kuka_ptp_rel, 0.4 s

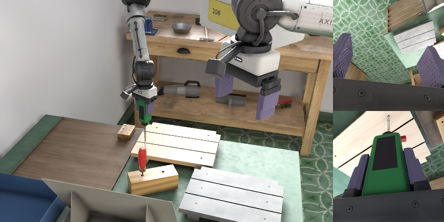R joints 4 71 -75 115 25 -47 53, 154 -380 249, 0 0 -100, 25 -97 0, 42. L joints 108 71 -97 108 99 -98 37, 461 410 733, 0 0 -100, 0 -100 0, 94. Torso joints 754. Base. Camera 979 855 1088, -53 -69 -50, -80 60 2

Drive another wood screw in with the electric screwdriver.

R: PTP_REL {A1 -0.07, A2 -0.36, A3 -0.01, A4 -0.44, A5 -0.12, A6 0.11, A7 -0.02}
R: GRIP(31.9)
